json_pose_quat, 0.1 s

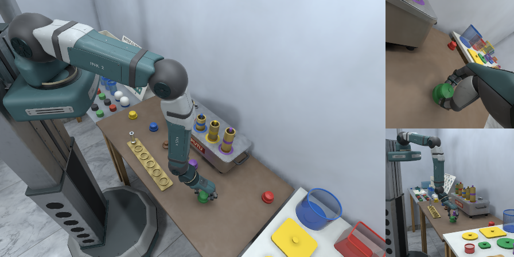R 505 -181 41, 0 0 -100, 92 -40 0, 34, tips 15 21 124, 24 71 125, 7 70 126. Camera 330 -589 900, 17 68 -72, 98 -18 6
{"arm": {"position": [0.505, -0.181, 0.041], "rotation": [0.000, -0.837, -0.547, 0.002], "gripper": 0.034, "thumb": [0.015, 0.021, 0.124], "index": [0.024, 0.071, 0.125], "middle": [0.007, 0.070, 0.126]}}

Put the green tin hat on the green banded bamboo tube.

{"arm": {"position": [0.504, -0.164, 0.078], "rotation": [0.001, -0.829, -0.559, 0.002], "gripper": 0.019, "thumb": [0.016, 0.033, 0.122], "index": [0.023, 0.065, 0.124], "middle": [0.006, 0.065, 0.124]}}
